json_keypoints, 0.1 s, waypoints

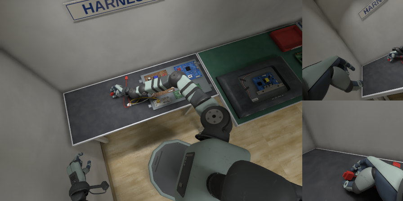R 656 -299 6, 57 52 -64, 64 -76 -5, 19, tips 12 17 104, 12 62 105, 5 36 62, -8 33 55. L 522 97 293, 20 -46 -86, -81 41 -41, 21, tips 13 -16 104, 13 -63 105, 5 -37 62, -8 -34 55. Base. Camera 270 -3 985, 11 -33 -94, -94 -35 1
{"right": {"points": [588.2, -361.5, 82.5, 643.9, -283.8, 7.3, 669.0, -313.7, 5.2], "thumb": [12.5, 17.2, 103.8], "index": [12.5, 61.6, 104.8], "middle": [5.4, 36.3, 61.6], "ring": [-8.3, 33.4, 55.5]}, "left": {"points": [497.8, 151.8, 397.2, 505.1, 105.1, 285.0, 538.7, 88.1, 301.9], "thumb": [12.6, -16.2, 104.5], "index": [12.7, -63.0, 105.3], "middle": [5.2, -36.8, 62.5], "ring": [-8.3, -33.7, 55.3]}, "base": [0.0, 0.0, 0.000]}

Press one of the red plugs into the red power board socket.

{"right": {"points": [588.0, -361.3, 82.7, 643.4, -283.2, 7.6, 669.1, -313.8, 5.4], "thumb": [12.6, 16.7, 104.6], "index": [12.8, 61.4, 105.5], "middle": [5.3, 36.3, 62.5], "ring": [-8.4, 33.3, 55.7]}, "left": {"points": [497.2, 151.6, 397.4, 505.0, 105.3, 285.2, 538.2, 88.2, 302.0], "thumb": [12.8, -16.4, 104.5], "index": [12.6, -63.1, 105.3], "middle": [5.1, -37.0, 62.8], "ring": [-8.2, -33.4, 55.9]}, "base": [-0.3, 0.0, 0.000]}
